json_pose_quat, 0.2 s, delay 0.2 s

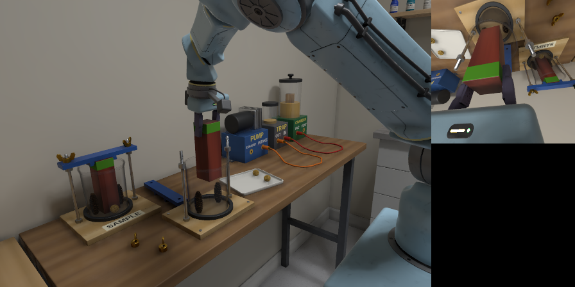R 543 120 237, 14 0 -99, 0 100 0, 46. Base. Camera 32 588 406, 67 -68 -28, -72 -69 -4
{"arm": {"position": [0.543, 0.120, 0.237], "rotation": [0.069, -0.001, 0.998, 0.001], "gripper": 0.046}, "base": [0.000, 0.000, 0.000]}

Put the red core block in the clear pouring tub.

{"arm": {"position": [0.543, 0.120, 0.218], "rotation": [0.069, -0.001, 0.998, 0.000], "gripper": 0.037}}
